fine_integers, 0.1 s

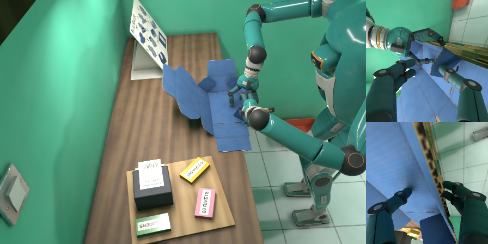R 465 12 10, 26 24 -94, -94 29 -19, 61, tips 0 -39 145, 12 39 146, -12 39 146. L 470 100 90, 3 -88 -47, 0 47 -88, 46, tips 0 33 145, 12 -31 147, -12 -31 147. Base. Camera 694 1060 907, 2 -73 -68, -100 3 -6
46454,1217,1047,-16855,22173,451,6136,0,-3936,14457,1152,3915,14628,-1151,3905,14631,47005,10038,8982,-202,26740,-15991,4645,0,3295,14539,1152,-3060,14678,-1151,-3060,14678,0,0,0

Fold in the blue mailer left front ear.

46425,1124,168,-16966,22383,753,6333,0,-4137,14656,1152,3890,14631,-1151,3941,14631,46358,7457,8431,-212,26697,-16000,4475,0,3088,14497,1151,-3089,14683,-1151,-3089,14683,-11,-1,0
